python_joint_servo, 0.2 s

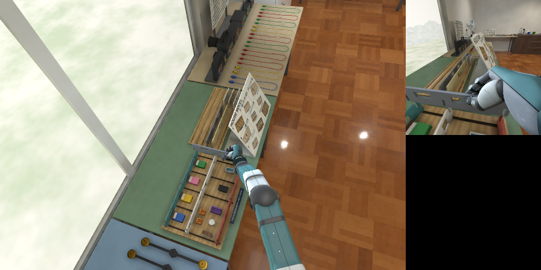R joints -2 77 64 -16 56, 836 58 926, 44 51 -74, 77 -64 2, 0, tips 12 40 123, 23 54 126, 5 56 126. Torso joints 797. Base. Camera 88 158 2203, 58 1 -82, -16 -98 -12
arm.servo_j([-0.028, 1.345, 1.118, -0.275, 0.970])
arm.gripper.move(0.000)
arm.move_thumb(0.012, 0.040, 0.123)
arm.move_index(0.023, 0.054, 0.126)
arm.move_middle(0.005, 0.056, 0.126)
torso.move(0.797)
base.move(0.000, 0.000, 0.000)

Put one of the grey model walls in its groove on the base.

arm.servo_j([-0.026, 1.355, 1.107, -0.262, 0.998])
arm.move_thumb(0.016, 0.060, 0.115)
arm.move_index(0.020, 0.041, 0.121)
arm.move_middle(0.004, 0.048, 0.122)
